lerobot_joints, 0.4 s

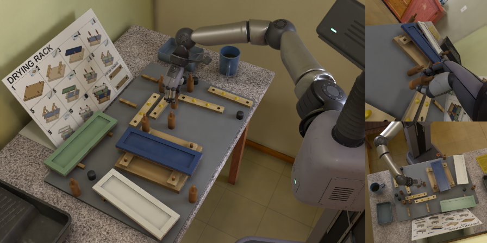R joints 105 75 61 78 -46 -66 -80, 476 -354 103, 0 0 -100, 37 93 0, 17, tips 13 23 104, 20 53 106, 4 53 105, -8 34 50. Torso joints 718. Base. Camera 345 574 1055, 7 -65 -75, -99 -12 1
{"j1.pos": 105.4, "j2.pos": 75.5, "j3.pos": 61.0, "j4.pos": 78.1, "j5.pos": -45.7, "j6.pos": -66.1, "j7.pos": -80.0, "grip.pos": 22, "thumb_x.pos": 12.7, "thumb_y.pos": 23.2, "thumb_z.pos": 104.2, "index_x.pos": 20.1, "index_y.pos": 53.4, "index_z.pos": 105.7, "middle_x.pos": 4.4, "middle_y.pos": 53.1, "middle_z.pos": 105.0, "ring_x.pos": -8.3, "ring_y.pos": 33.9, "ring_z.pos": 50.1, "t1.pos": 717.9, "forward.pos": 0.0, "left.pos": 0.0, "turn_left.pos": 0.0}

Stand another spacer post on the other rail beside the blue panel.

{"j1.pos": 114.3, "j2.pos": 81.0, "j3.pos": 62.3, "j4.pos": 92.7, "j5.pos": -52.2, "j6.pos": -68.5, "j7.pos": -66.8, "grip.pos": 3, "thumb_x.pos": 15.5, "thumb_y.pos": 46.7, "thumb_z.pos": 96.1, "index_x.pos": 18.0, "index_y.pos": 40.5, "index_z.pos": 101.5, "middle_x.pos": 4.3, "middle_y.pos": 41.5, "middle_z.pos": 100.0, "ring_x.pos": -8.3, "ring_y.pos": 34.9, "ring_z.pos": 47.9, "t1.pos": 717.9, "forward.pos": 0.0, "left.pos": 0.0, "turn_left.pos": 0.0}
